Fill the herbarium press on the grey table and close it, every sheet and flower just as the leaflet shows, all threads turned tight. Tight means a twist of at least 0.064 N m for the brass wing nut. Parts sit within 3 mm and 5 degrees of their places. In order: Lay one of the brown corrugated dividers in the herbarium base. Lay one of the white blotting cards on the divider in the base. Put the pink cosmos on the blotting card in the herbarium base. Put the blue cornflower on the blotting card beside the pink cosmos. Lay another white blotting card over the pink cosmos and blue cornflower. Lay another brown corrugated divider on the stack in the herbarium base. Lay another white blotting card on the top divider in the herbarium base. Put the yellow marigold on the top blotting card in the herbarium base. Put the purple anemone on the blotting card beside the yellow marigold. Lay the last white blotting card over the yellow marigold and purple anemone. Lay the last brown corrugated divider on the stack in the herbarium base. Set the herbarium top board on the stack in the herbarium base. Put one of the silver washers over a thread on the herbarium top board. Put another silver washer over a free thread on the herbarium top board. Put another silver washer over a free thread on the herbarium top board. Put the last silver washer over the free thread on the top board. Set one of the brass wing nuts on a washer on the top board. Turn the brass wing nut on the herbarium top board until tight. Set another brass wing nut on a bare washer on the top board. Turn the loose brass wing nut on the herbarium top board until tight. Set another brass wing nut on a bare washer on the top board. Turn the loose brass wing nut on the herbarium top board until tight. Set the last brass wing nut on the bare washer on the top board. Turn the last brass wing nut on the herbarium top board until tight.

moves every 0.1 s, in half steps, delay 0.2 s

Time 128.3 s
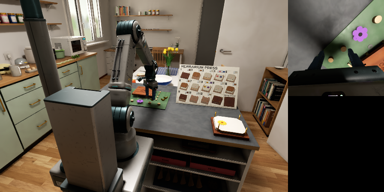C525 R506624512500600500440500580066e480513447

R461502528
R487500510501496502500
hold
hold
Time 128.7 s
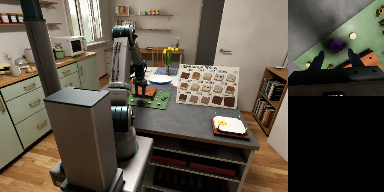C525 R493624521501600500431501573066e477516450

R500518500500500500497
R500536497500500500496
R500548497
R502544499500500500497
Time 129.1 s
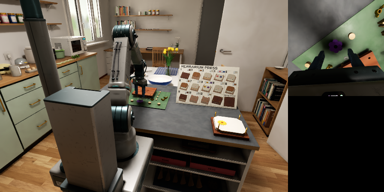C525 R493627521500600500431500572062e477517452

R502536499
R500526500
R500514500
hold
